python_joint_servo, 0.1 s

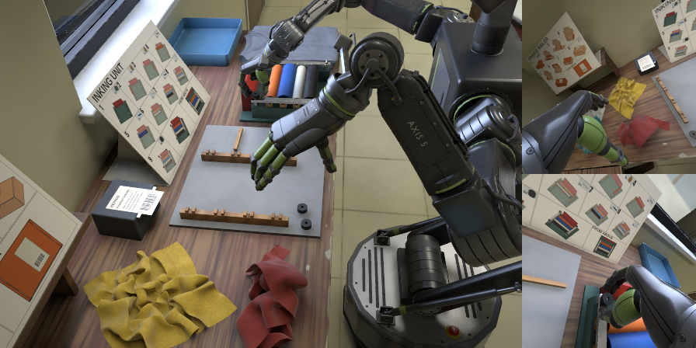R joints 105 30 -104 94 66 -80 88, 574 -137 91, 0 -1 -100, 93 -36 0, 32, tips 15 23 124, 24 70 125, 6 71 125, -10 41 61, -21 39 54. L joints 125 76 -75 98 83 -107 31, 400 447 329, 1 0 -100, -97 -25 -1, 96, tips 15 12 123, 21 -106 124, 4 -106 125, -13 -107 122, -28 -104 102. Torso joints 290. Base. Camera 347 999 829, 14 -72 -67, -99 -15 -5
right.servo_j([1.840, 0.525, -1.817, 1.645, 1.143, -1.398, 1.540])
right.gripper.move(0.032)
right.move_thumb(0.015, 0.023, 0.124)
right.move_index(0.024, 0.070, 0.125)
right.move_middle(0.006, 0.071, 0.125)
right.move_ring(-0.010, 0.041, 0.061)
right.move_little(-0.021, 0.039, 0.054)
left.servo_j([2.190, 1.323, -1.315, 1.707, 1.449, -1.862, 0.550])
left.gripper.move(0.096)
left.move_thumb(0.015, 0.012, 0.123)
left.move_index(0.021, -0.106, 0.124)
left.move_middle(0.004, -0.106, 0.125)
left.move_ring(-0.013, -0.107, 0.122)
left.move_little(-0.028, -0.104, 0.102)
torso.move(0.290)
base.move(0.000, 0.000, 0.000)

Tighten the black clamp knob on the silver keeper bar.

right.servo_j([1.823, 0.658, -1.794, 1.694, 1.194, -1.120, 1.077])
right.move_ring(-0.010, 0.041, 0.063)
right.move_little(-0.021, 0.039, 0.057)
left.servo_j([2.189, 1.325, -1.316, 1.708, 1.448, -1.860, 0.548])
